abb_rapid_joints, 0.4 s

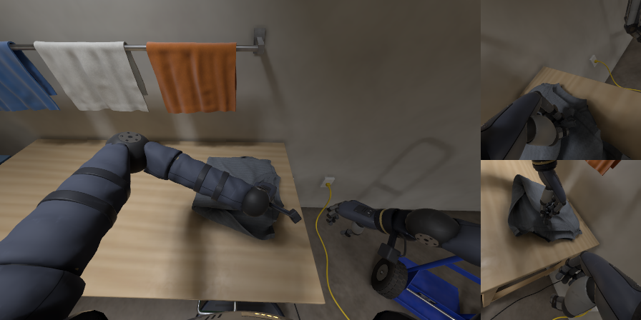R joints 69 101 -99 137 62 -31 11, 336 -315 903, 0 0 -100, 83 56 0, 26, tips 15 26 124, 21 67 125, 4 68 125, -12 68 121, -27 70 109. L joints 85 8 -112 111 34 -70 95, 428 -97 880, 5 -1 -100, -90 44 -5, 0, tips 14 -39 125, 19 -55 127, 4 -54 125, -13 -48 122, -28 -49 109. Torso joints 712. Base. Head 0 46. Camera 131 0 1424, 70 0 -72, 0 -100 0
T_ROB_R: MoveAbsJ [69.2,100.7,-99.3,137.2,62.5,-31.0,11.4], vmax, fine, tool0;
T_ROB_R: g_MoveTo 26.2;
T_ROB_R: Set_thumb [14.9,26.2,124.5];
T_ROB_R: Set_index [21.0,67.2,125.2];
T_ROB_R: Set_middle [3.8,67.6,125.1];
T_ROB_R: Set_ring [-12.5,67.7,121.3];
T_ROB_R: Set_little [-27.4,69.9,109.5];
T_ROB_L: MoveAbsJ [84.6,7.7,-111.6,111.0,34.2,-70.1,94.9], vmax, fine, tool0;
T_ROB_L: g_MoveTo 0.0;
T_ROB_L: Set_thumb [14.2,-39.2,125.3];
T_ROB_L: Set_index [19.3,-54.8,126.6];
T_ROB_L: Set_middle [4.2,-53.5,125.0];
T_ROB_L: Set_ring [-13.0,-48.0,121.9];
T_ROB_L: Set_little [-27.8,-48.8,109.0];
Set_torso [711.7];
Set_base [0.0,0.0,0.0];
Set_head [0.0,45.9];

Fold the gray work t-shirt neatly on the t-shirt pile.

T_ROB_R: g_MoveTo 26.5;
T_ROB_R: Set_thumb [15.0,25.8,124.5];
T_ROB_R: Set_index [21.0,67.1,125.3];
T_ROB_R: Set_middle [3.9,67.3,125.4];
T_ROB_R: Set_ring [-12.5,68.2,121.3];
T_ROB_R: Set_little [-27.3,70.4,109.5];
T_ROB_L: MoveAbsJ [85.1,7.9,-111.1,111.4,35.1,-70.3,94.5], vmax, fine, tool0;
T_ROB_L: Set_thumb [18.9,-75.8,107.0];
T_ROB_L: Set_index [19.6,-33.7,117.3];
T_ROB_L: Set_middle [4.7,-44.3,120.4];
T_ROB_L: Set_ring [-12.7,-46.8,121.4];
T_ROB_L: Set_little [-27.7,-48.7,109.0];
